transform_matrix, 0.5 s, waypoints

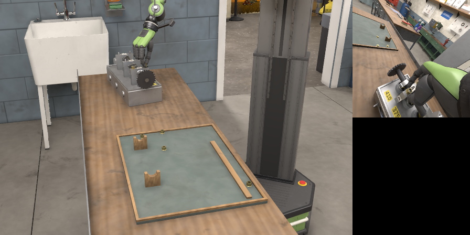R 418 -497 1019, 2 0 -100, 96 -27 2, 7, tips 9 31 124, 22 61 125, 7 45 69, -11 42 62. Base. Camera 1938 241 1562, -84 -33 -43, -36 93 -1
matrix: 0.271 0.962 0.017 0.418 0.963 -0.271 -0.003 -0.497 0.002 0.017 -1.000 1.019; gripper: 0.007; thumb: 0.009 0.031 0.124; index: 0.022 0.061 0.125; middle: 0.007 0.045 0.069; ring: -0.011 0.042 0.062
base: 0.000 0.000 0.000

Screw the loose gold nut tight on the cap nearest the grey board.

matrix: 0.271 0.962 0.016 0.419 0.963 -0.271 -0.003 -0.497 0.001 0.017 -1.000 1.019; gripper: 0.000; thumb: 0.013 0.044 0.123; index: 0.023 0.048 0.124; middle: 0.007 0.044 0.068
